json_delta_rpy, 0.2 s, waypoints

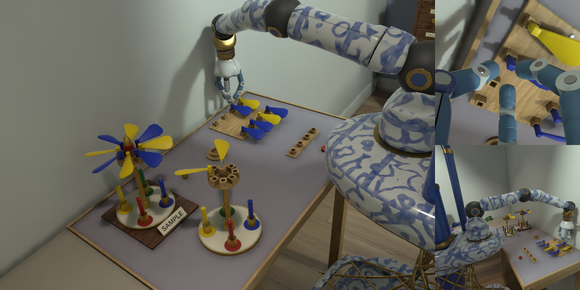R 689 -38 69, -1 0 -100, -99 -13 1, 19, tips 0 -18 147, 15 9 147, -15 9 147. Base. Camera -209 798 761, 62 -52 -59, -69 -71 -10

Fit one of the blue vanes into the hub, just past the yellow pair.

{"arm": {"position": {"x": -0.8, "y": 0.2, "z": -15.3}, "thumb": {"thumb_x": 0.0, "thumb_y": -0.1, "thumb_z": 0.0}, "index": {"index_x": -0.5, "index_y": -0.1, "index_z": -0.5}, "middle": {"middle_x": 0.3, "middle_y": -0.2, "middle_z": -0.4}}, "base": {"forward": 0.0, "left": 0.1, "turn_left": 0.0}}
